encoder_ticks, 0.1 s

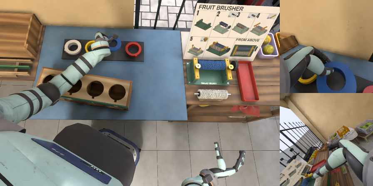R joints -35 34 2 134 118 45 -19, 338 -416 253, 98 19 -6, 19 -98 -5, 81, tips 13 -10 103, 18 89 104, 3 89 105. L joints 28 12 -11 72 -4 -77 134, 605 284 80, 58 -14 -80, -23 -97 0, 15, tips 12 -21 105, 17 -49 105, 3 -49 105. Torso joints 320. Base. Camera 162 -100 896, 30 10 -95, 48 -88 6
1651,2438,2068,3567,3389,2560,1836,81,13,-10,103,18,89,104,3,89,105,2372,2186,1920,2866,2003,1174,3577,15,12,-21,105,17,-49,105,3,-49,105,320,0,0,2048

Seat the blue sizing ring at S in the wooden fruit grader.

1650,2437,2068,3568,3388,2560,1836,81,13,-10,103,18,89,104,3,89,105,2359,2201,1917,2893,2025,1183,3546,1,14,-35,101,17,-41,102,3,-44,103,320,0,0,2048
